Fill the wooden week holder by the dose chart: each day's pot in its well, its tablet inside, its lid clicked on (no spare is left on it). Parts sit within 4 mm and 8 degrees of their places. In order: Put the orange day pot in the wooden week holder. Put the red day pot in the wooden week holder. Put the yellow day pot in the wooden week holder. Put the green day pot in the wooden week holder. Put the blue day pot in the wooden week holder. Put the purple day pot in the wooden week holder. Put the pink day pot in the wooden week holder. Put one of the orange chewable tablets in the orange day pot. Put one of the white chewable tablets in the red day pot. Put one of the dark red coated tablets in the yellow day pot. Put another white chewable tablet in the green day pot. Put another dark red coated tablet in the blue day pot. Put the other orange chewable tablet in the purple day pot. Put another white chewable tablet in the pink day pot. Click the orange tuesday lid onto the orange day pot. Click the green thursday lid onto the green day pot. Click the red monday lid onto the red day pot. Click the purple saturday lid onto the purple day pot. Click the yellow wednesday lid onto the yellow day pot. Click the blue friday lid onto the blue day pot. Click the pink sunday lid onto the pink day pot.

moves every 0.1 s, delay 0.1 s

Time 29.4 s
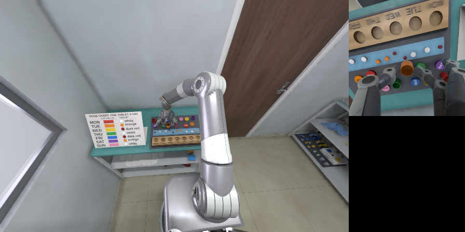C549 R487704400501600501402500521031t500472675i530596676m500526678r470595676e533567345

R483505455499500501500
R486509462
R490509473
R494506484
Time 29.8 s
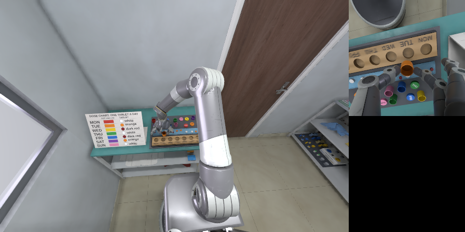C549 R479706381500600501402500521031t500472675i530595676m500526678r470595676e527561340

R498503493
hold
hold
hold
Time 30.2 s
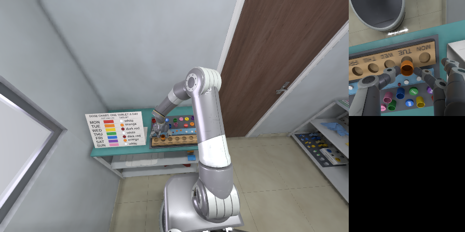C549 R477708376500600500402500521031t500472675i530595676m500526678r470595676e525560340

hold
R500504498
R500509496
R500511496
